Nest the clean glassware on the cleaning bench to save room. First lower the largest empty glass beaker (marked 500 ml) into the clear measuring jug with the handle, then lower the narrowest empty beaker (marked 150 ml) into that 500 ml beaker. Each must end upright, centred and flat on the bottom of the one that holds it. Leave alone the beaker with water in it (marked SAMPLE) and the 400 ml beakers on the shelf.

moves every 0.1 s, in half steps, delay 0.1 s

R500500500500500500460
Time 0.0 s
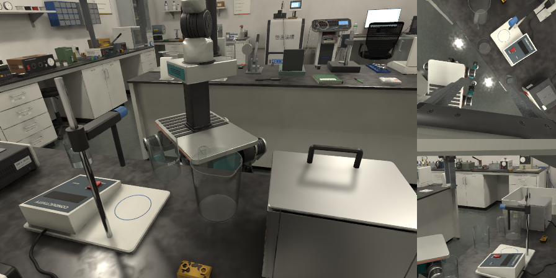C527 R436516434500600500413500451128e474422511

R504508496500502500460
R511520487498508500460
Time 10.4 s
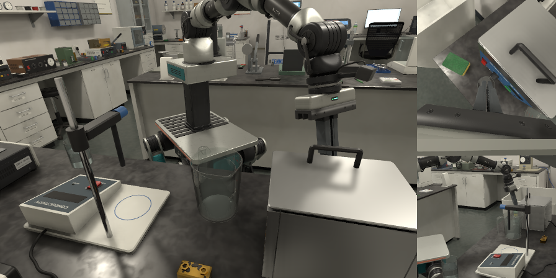C527 R566582365512596473409500458004e524486460

hold
hold
hold
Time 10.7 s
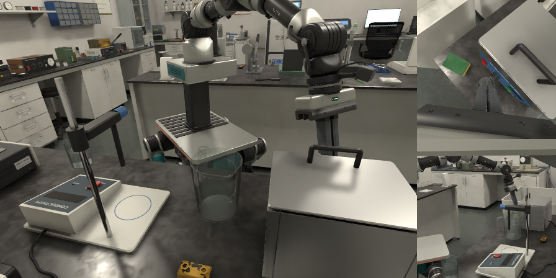C527 R566582365512596473409500458004e523486460

hold
R500498500
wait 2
R500498500
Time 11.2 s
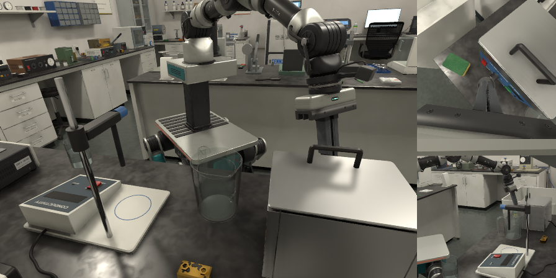C527 R566582365512596473409500458004e523485460

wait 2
R498518500
R498536500
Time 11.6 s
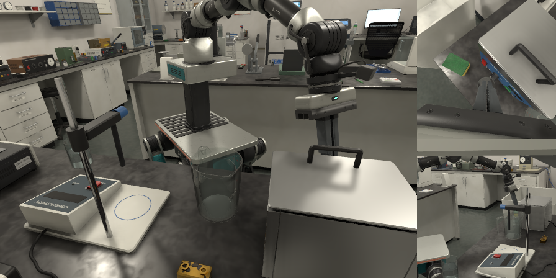C527 R566582365512596473409500458004e523486460

R498550500
R498548500
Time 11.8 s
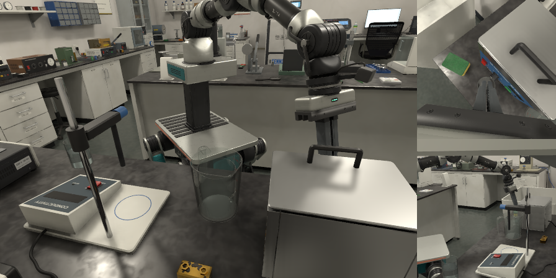C527 R566585365512596474409500458004e524488460

R500532500
R500518500
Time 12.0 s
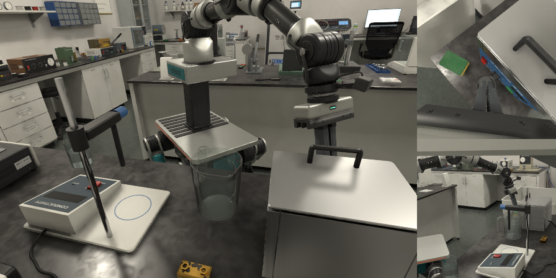C527 R566588365512596474409500458004e524490459

hold
hold
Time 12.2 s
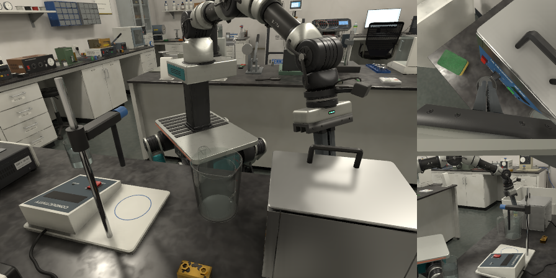C527 R566590365512596473409500458004e524490459

hold
R500498500500500500520
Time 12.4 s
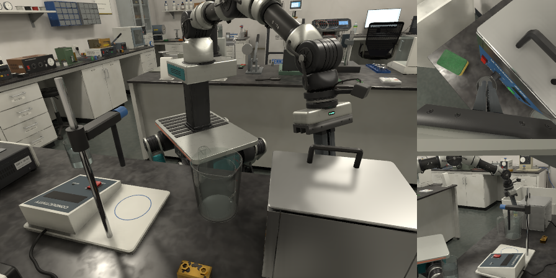C527 R566590365512596473409500458005e524490459

hold
R500496500
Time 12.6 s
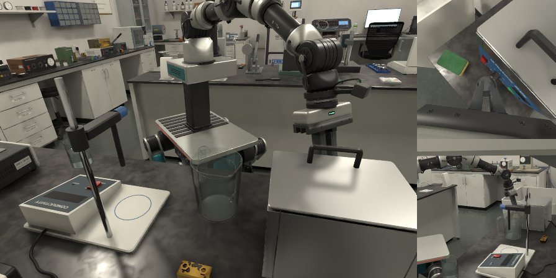C527 R566590365512596473409500458019e524490459

R500494500
R500482500
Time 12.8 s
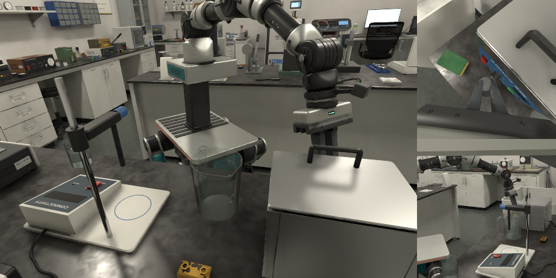C527 R566589365512596473409500458020e524490459

R498466500
R498436500
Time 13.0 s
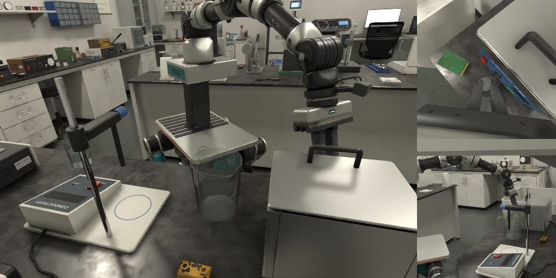C527 R566588365512596473409500458020e524489459

R494412504500502500500
R475396515500508500500
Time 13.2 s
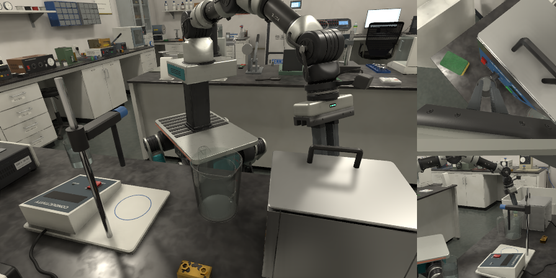C527 R566582365512596473409500458020e523485460

R449394531500512500500
R424404544500516500500
